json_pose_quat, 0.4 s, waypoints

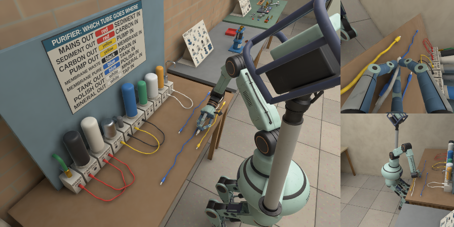R 332 -89 840, -1 88 -47, 86 25 44, 4, tips 0 -8 147, 11 6 148, -9 4 147. Base. Camera 48 754 1766, 37 -63 -68, -86 -51 0
{"arm": {"position": [0.332, -0.089, 0.840], "rotation": [0.257, -0.424, -0.746, -0.444], "gripper": 0.004, "thumb": [0.000, -0.008, 0.147], "index": [0.011, 0.006, 0.148], "middle": [-0.009, 0.004, 0.147]}, "base": [0.000, 0.000, 0.000]}

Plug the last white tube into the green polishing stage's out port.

{"arm": {"position": [0.332, -0.089, 0.850], "rotation": [0.257, -0.427, -0.746, -0.442], "gripper": 0.000, "thumb": [0.000, -0.006, 0.146], "index": [-0.006, -0.001, 0.140], "middle": [0.006, 0.001, 0.138]}}
